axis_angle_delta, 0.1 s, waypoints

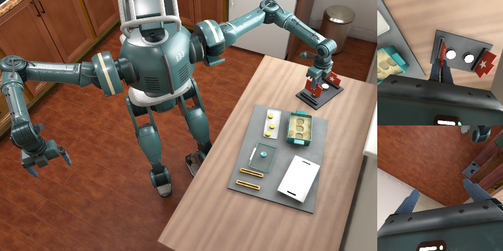R 278 -509 229, 0 0 -100, 0 100 0, 110. L 245 634 105, 1 -1 -100, -28 96 -1, 5. Base. Camera 1040 -200 1221, -59 17 -79, 37 93 -8

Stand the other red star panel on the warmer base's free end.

right position: 0.0 0.0 0.0
left position: 0.1 -0.4 -1.3; rotation: 0.05 -0.37 -0.93 0.6; gripper: 0.0
base: 0.1 0.0 0.0
